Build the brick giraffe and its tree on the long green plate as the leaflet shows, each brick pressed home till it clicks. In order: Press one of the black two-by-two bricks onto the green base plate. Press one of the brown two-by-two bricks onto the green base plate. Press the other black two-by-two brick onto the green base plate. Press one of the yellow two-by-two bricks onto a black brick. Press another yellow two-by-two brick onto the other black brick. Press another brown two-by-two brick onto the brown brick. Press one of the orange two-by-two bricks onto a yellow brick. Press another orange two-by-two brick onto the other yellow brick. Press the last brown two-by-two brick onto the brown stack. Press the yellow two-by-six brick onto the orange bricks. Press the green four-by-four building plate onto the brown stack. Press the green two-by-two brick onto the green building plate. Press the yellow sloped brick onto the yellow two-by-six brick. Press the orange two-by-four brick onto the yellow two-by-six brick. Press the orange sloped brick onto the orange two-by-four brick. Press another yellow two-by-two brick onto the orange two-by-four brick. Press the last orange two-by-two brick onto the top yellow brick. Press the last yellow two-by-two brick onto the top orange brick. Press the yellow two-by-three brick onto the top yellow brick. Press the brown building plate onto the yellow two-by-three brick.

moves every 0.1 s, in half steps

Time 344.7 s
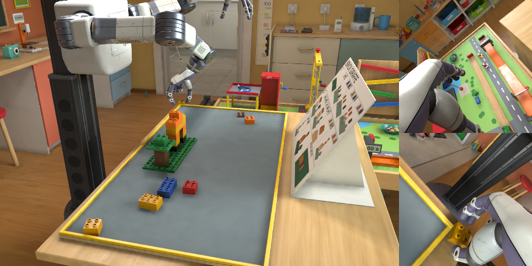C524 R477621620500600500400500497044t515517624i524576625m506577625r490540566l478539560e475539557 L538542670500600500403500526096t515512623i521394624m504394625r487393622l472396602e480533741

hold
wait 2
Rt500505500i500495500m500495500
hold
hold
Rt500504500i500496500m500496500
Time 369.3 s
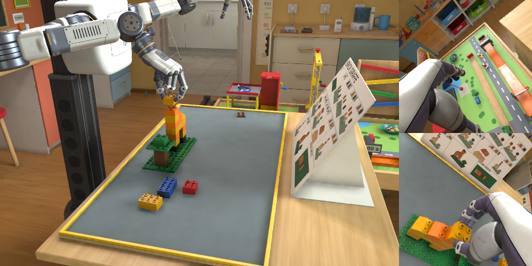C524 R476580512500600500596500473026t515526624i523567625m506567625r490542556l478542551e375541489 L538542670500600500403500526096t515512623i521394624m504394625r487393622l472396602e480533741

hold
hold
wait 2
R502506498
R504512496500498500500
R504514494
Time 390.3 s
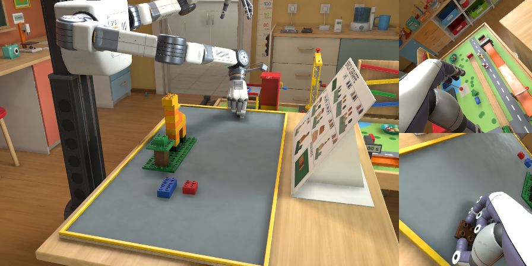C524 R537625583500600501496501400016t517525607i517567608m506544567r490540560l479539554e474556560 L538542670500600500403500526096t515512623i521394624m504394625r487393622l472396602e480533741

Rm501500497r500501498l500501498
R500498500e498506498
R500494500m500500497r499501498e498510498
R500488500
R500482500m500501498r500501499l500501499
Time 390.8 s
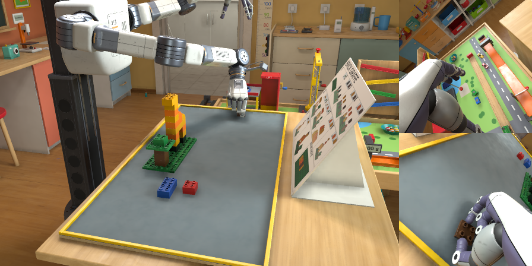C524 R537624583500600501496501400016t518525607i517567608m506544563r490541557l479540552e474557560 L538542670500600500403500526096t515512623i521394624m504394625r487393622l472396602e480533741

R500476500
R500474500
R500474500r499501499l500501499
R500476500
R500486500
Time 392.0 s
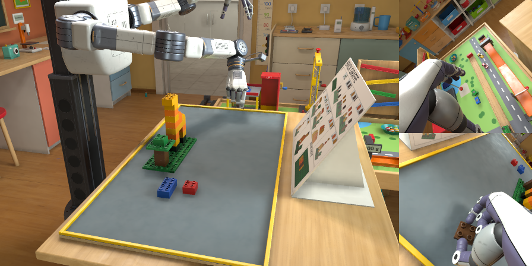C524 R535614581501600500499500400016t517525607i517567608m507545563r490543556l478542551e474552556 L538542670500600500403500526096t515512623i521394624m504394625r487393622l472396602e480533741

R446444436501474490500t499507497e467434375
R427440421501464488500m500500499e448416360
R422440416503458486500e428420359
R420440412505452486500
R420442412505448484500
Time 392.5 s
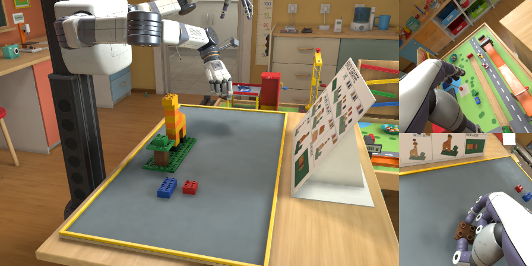C524 R518599562513599504533500406016t517525607i518567608m507545562r490543556l478542551e459534522 L538542670500600500403500526096t515512623i521394624m504394625r487393622l472396602e480533741

R418444412507446484500
R418444412509444485500e327498366
R420446410511444485500e300514380
R418448406513442485500e280526407
R418452406513444487500
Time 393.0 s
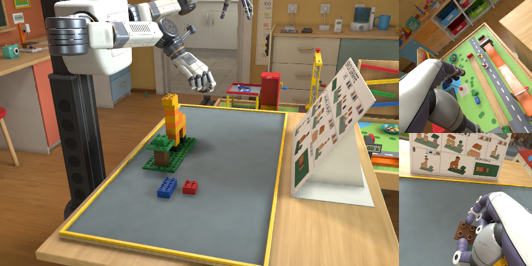C524 R498586540520596521573500432016t517525607i518567608m507545562r490543556l478542551e415533491 L538542670500600500403500526096t515512623i521394624m504394625r487393622l472396602e480533741

R418454406515446489500
R420456406515448491500
R422456406515452491500
R426458407513458493500
R434466417510464495500
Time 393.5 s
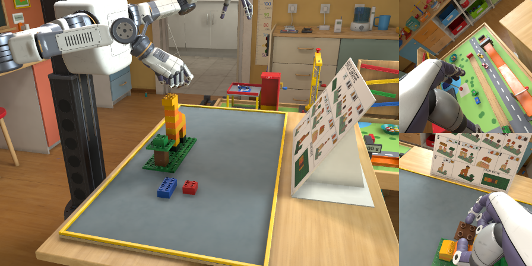C524 R479575518515591539594499466016t517525607i518567608m507545562r490543556l478542551e370543490 L538542670500600500403500526096t515512623i521394624m504394625r487393622l472396602e480533741

R456490437508474497500e451522517
R483514461506484498500e481514507
R499522482
R504514494
R502508500
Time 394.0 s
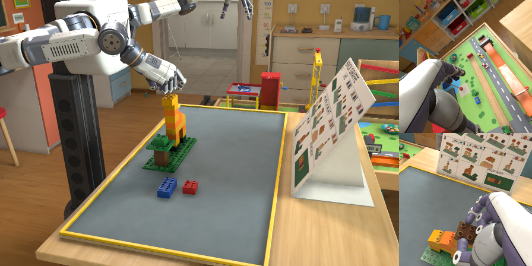C524 R475576511512589544597499475016t517525607i518567608m507545562r490543556l478542551e364546492 L538542670500600500403500526096t515512623i521394624m504394625r487393622l472396602e480533741

hold
hold
hold
R506504502500504500500
R512506505500508502500
R512508505500508502500
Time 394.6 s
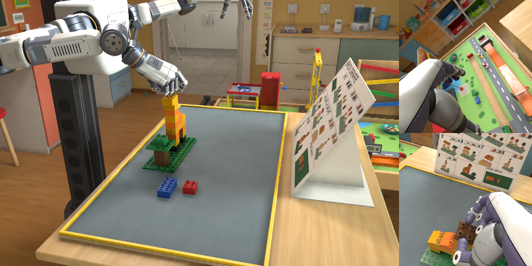C524 R476577511513589544596500473016t517525607i518567608m507545562r490543556l478542551e364546492 L538542670500600500403500526096t515512623i521394624m504394625r487393622l472396602e480533741

R508508503
R504508500
R502506498t501507497i501491496
R500504498
R500504500
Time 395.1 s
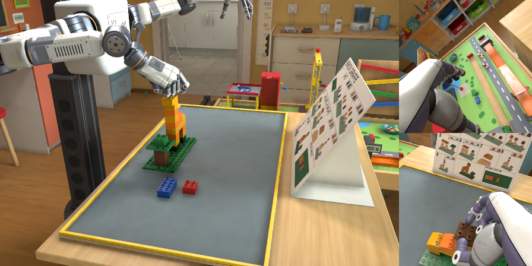C524 R478579511513589543596500471016t517525607i518567608m507545562r490543556l478542551e365545491 L538542670500600500403500526096t515512623i521394624m504394625r487393622l472396602e480533741

hold
hold
R498504498500498500500
R498504498500496500500
R496504496500496500500
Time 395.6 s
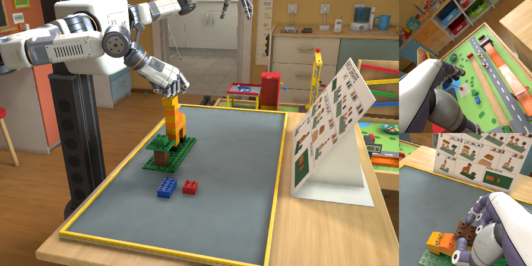C524 R477579511513589543596499473016t518525607i518567608m507545562r490543556l478542551e365545491 L538542670500600500403500526096t515512623i521394624m504394625r487393622l472396602e480533741

hold
R498504496
R498504496
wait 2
R500502500t500505498i501493498
R500500500t500502499i500498499
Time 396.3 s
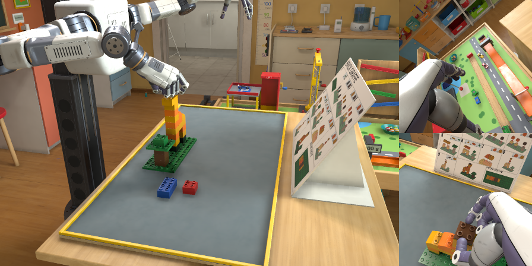C524 R477579511513589543596499473016t518525607i518567608m507545562r490543556l478542551e365545491 L538542670500600500403500526096t515512623i521394624m504394625r487393622l472396602e480533741

Rt500499500i500501500
R500498500t500496501i500503500
R500494500t499494500i499505500
R502488500498500502500t499496500i499506500m500499505r500498504l500498504
R502484500482500505500t499499499m500499506r500499503l500499503
R504480500463500509500i500501499m500500506r500498507l501498506
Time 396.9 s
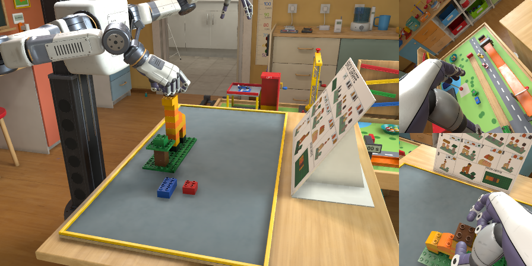C524 R477577511511591540596500473024t517520607i517573608m507544566r490541559l478540553e366545491 L538542670500600500403500526096t515512623i521394624m504394625r487393622l472396602e480533741

R504484500451500515500m500500506r500500504l501500503
R504488500447500514500m500500506r500500504l500500503
R504494500455500513500r500500502l500500502
R502498502467500510500r500500502
R500500502482500505500
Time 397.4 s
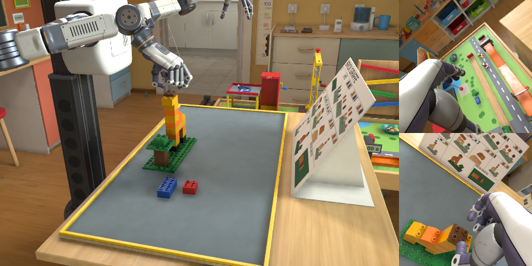C524 R478575509501600503596500473023t517520607i517573607m507544574r490541564l478540558e375541489 L538542670500600500403500526096t515512623i521394624m504394625r487393622l472396602e480533741

Rr500500501l501500501
R500500500r500499501
hold
Rl500499501
R500496500t500505500i500495501
R500490502
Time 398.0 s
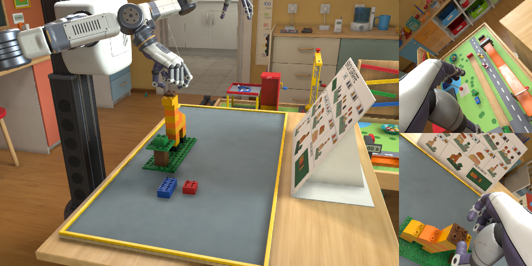C524 R477575509500600500596500473022t517521607i517572608m507544574r490540566l478539560e376541489 L538542670500600500403500526096t515512623i521394624m504394625r487393622l472396602e480533741

Rt500505500i500495500
R500502502i501494500
R498510500i501495500
Rt501502500i501495500
Rt501503500i501495500
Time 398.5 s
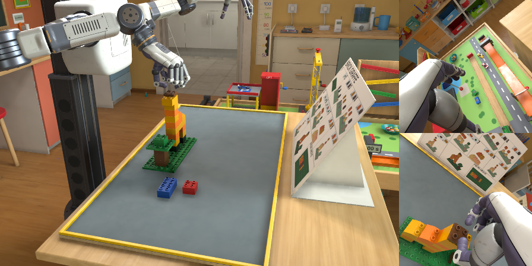C524 R477575510500600500596500473012t517527607i518563608m507544574r490540566l478539560e376541489 L538542670500600500403500526096t515512623i521394624m504394625r487393622l472396602e480533741

Rt500504500i500495500
Rt500504500i500495500
Rt500504500i500495500
Rt500504500i501495500
Rt500504500i501495500
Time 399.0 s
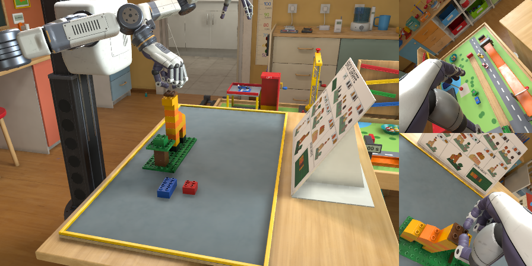C524 R477575510500600500596500473002t517533607i519555608m507544574r490540566l478539560e376541489 L538542670500600500403500526096t515512623i521394624m504394625r487393622l472396602e480533741

Rt500504499i501496499
Rt500504499
Rt500504500
Rt500503500i500499500
Rt500504500
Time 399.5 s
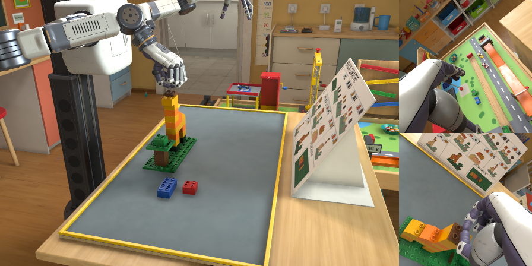C524 R477575510500600500596500473000t517538607i520552608m507544574r490540566l478539560e376541489 L538542670500600500403500526096t515512623i521394624m504394625r487393622l472396602e480533741

Rt500505500
R500504500t500501499i500498499
R500514500t500502498i500497498m500500498r500500498l501501498
R500522500m500500497r500500497l501500497
R500526500m500500497r500500497l501500497
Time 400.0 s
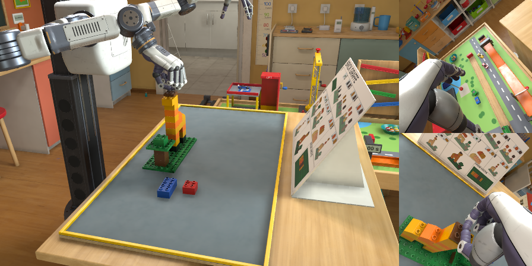C524 R477577510500600500596500473000t517540606i519551607m507544572r490540564l479539558e376541489 L538542670500600500403500526096t515512623i521394624m504394625r487393622l472396602e480533741

R498526502t501502499m500500497r500501497l500500498
R496532502t501507497i501493497
R494534502t503514493i503488493m500500497r500501498l500501498
R496534502502500504500t503518489i503484490m500500497r500501497l501501498
Rm500500497l501501498
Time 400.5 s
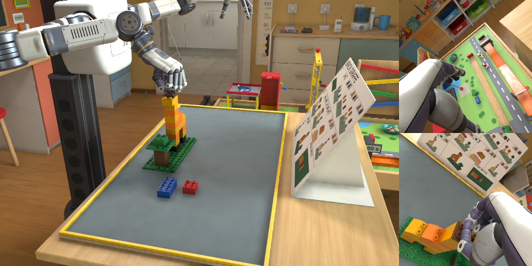C524 R477579510503600499596497473000t517541605i520551606m507544568r490541560l479540555e374542489 L537542670500600500403500526096t515512623i521394624m504394625r487393622l472396602e480533741

Rt503517490m500500497r500501497l500501498
Rm500500497l500500498
R496532502r500501498l500500498
R498520500m500501498r500501498l500501498
R500504498
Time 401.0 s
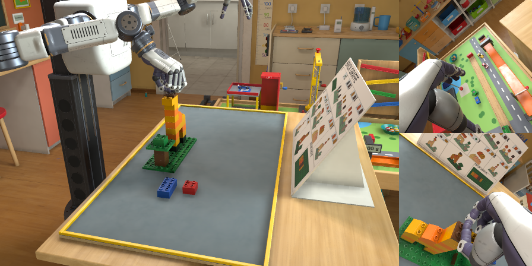C524 R477579510503600500596497473000t517541604i520551605m507544564r490542557l479541552e374542489 L537542670500600500403500526096t515512623i521394624m504394625r487393622l472396602e480533741

R500494498
R500484498
R500470500
R500462502t503518488
R500466500
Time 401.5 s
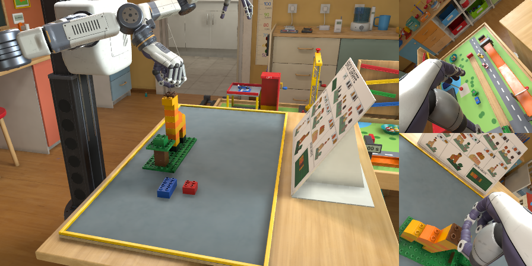C524 R477575510500600500596500473000t517541606i520550607m507545563r490543556l478542551e376541489 L538542670500600500403500526096t515512623i521394624m504394625r487393622l472396602e480533741

R502472500
R502482500t503515491i503487491m500501498r499501498l500501499
R500492500t502510494i502492494m500501497l500501498
Rt501505497i501496497r500501498
Rt500500499i500500499r500501499l500500499
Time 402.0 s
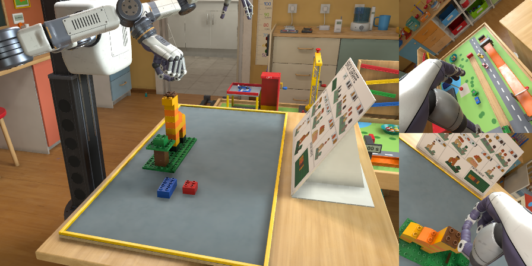C524 R477570510500600500596500473000t517541606i519550607m507546560r490544554l478543549e377540488 L538542670500600500403500526096t515512623i521394624m504394625r487393622l472396602e480533741

Rm500499503r500499502l501499502
R496498500t500499499i500502500r500499501
R488490497t500491502i499511502m499499505r500498505l501499503
R466486492500504500500t498480503i497523503m499499507r500498508l501498506
R433488485500510500500t498476503i497526502m499499510r500498506
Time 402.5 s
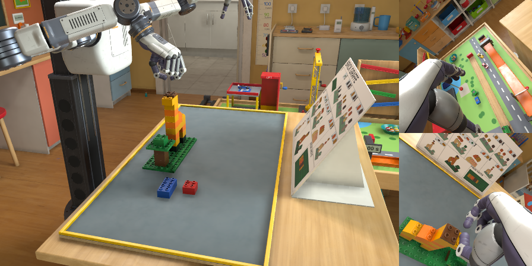C524 R476569509500600500596500473002t517535607i519558608m506545565r490542558l478541552e375541489 L538542670500600500403500526096t515512623i521394624m504394625r487393622l472396602e480533741

R401494479500516500500t499484501m500499508e412540524 Le500498500
R385498476500520500500t500491499i499508499r500500502l500500502e399556533
R383502476500520500500t500497499r500500502
R383504476500522502500r500500502l500500502
R387504476500520502500r500500502e406554560
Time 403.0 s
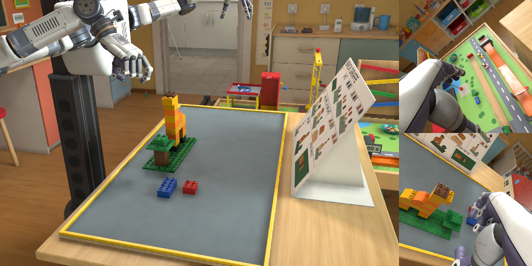C524 R451568504501600500591499459033t515514608i516580609m506543574r490541564l479540558e351553498 L538542670500600500403500526096t515512623i521394624m504394625r487393622l472396602e480533741

R395506477500518502500t500501500i499499500e422556561
R413506480502514502500l500499501
R443504488i500499500
R472502494
hold
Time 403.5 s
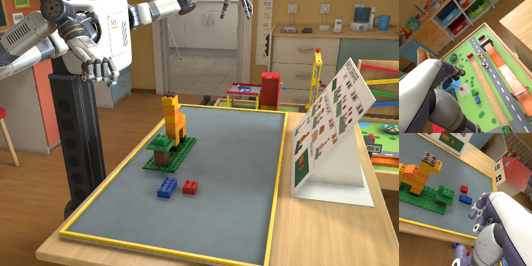C524 R430569500500600500586500449032t515515608i516579609m506543574r490541566l478539559e337563509 L538542670500600500403500526096t515512623i521394624m504394625r487393622l472396602e480533741

R498500498500500500500
hold
R500500500
hold
hold
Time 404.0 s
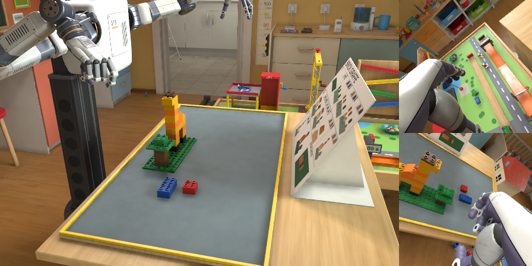C524 R429569499500600500586500449032t515515608i516579609m506543574r490541566l478539559e337563510 L538542670500600500403500526096t515512623i521394624m504394625r487393622l472396602e480533741

hold
hold
hold
hold
hold
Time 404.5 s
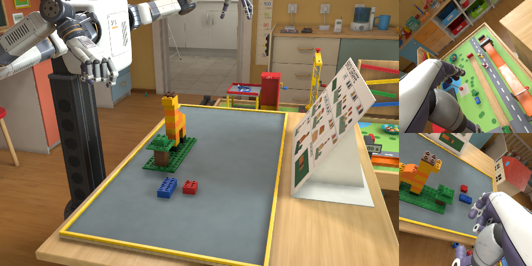C524 R429569499500600500586500449032t515515608i516579609m506543574r490541566l478539559e337563510 L538542670500600500403500526096t515512623i521394624m504394625r487393622l472396602e480533741

done
